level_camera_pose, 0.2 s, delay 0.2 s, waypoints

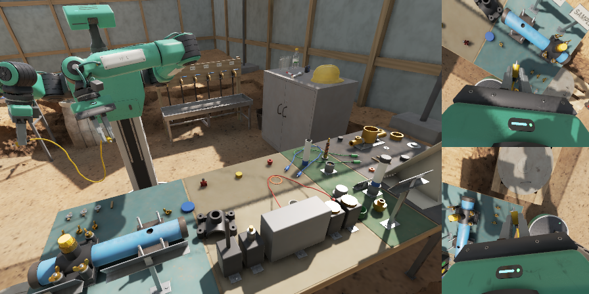R -670 304 624, -24 94 -25, -72 0 70, 13. L -381 303 614, 25 93 -26, -73 1 -68, 14. Base. Camera 642, -3 51 86, 100 6 0
R333576406476594475428500570013 L405576404525593474427501432014 B500500500

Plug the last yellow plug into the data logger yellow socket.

R327577395503590457400501495000 L383576407519590461410500457000
